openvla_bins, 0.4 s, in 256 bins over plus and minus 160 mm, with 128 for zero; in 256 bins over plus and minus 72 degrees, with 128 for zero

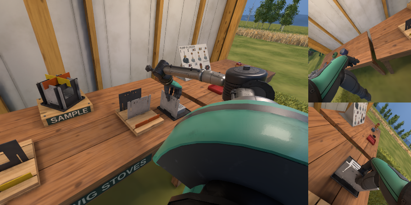R 87 -22 797, -3 85 52, 71 -35 61, 0, tips 15 39 124, 22 52 126, 4 51 124, -13 50 122, -27 51 109. L -515 268 -191, -8 84 54, 86 33 -39, 96, tips 15 12 123, 21 -106 124, 4 -106 125, -13 -107 122, -28 -104 102. Base. Head -59 30. Camera 503, 8 -84 -54

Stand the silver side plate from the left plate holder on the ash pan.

128 130 127 128 127 129 0 128 126 129 128 129 128 128 128 128 128 128 128 128 128 128 128 128 128 128 128 128 255 128 128 128 128 128 128 128 128 128 128 128 128 128 128 128 128 128 128 128 128
